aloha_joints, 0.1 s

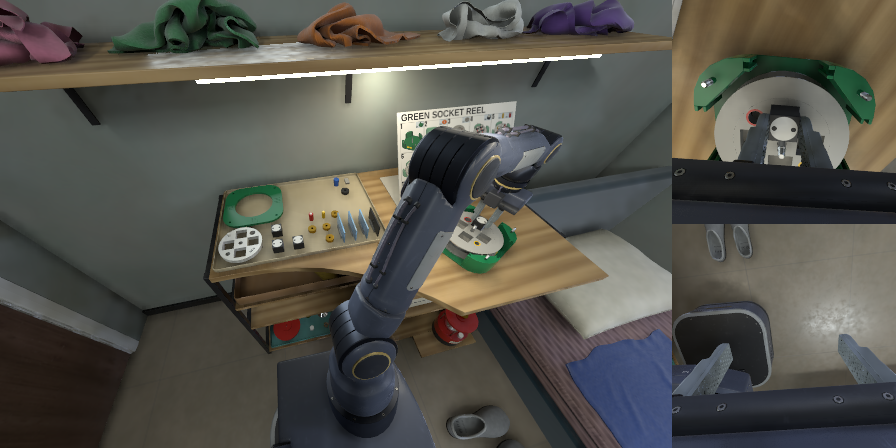R joints -12 -5 -24 109 -23 72 -5, 329 -348 842, 0 0 -100, 0 -100 0, 110. L joints 2 24 -25 71 -9 79 4, 483 429 852, 0 0 -100, 45 -89 0, 29. Torso joints 295. Base. Head 78 47. Camera -12 78 1309, 14 67 -73, 98 -20 0
[0.028, 0.420, -0.428, 1.235, -0.156, 1.376, 0.074, 0.26, -0.217, -0.086, -0.418, 1.911, -0.396, 1.262, -0.088, 1.00, 0.295, 0.000, 0.000, 0.000, 1.370, 0.821]

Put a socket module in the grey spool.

[0.033, 0.424, -0.428, 1.249, -0.155, 1.358, 0.074, 0.01, -0.217, -0.086, -0.418, 1.911, -0.396, 1.262, -0.088, 1.00, 0.295, 0.000, 0.000, 0.000, 1.369, 0.821]
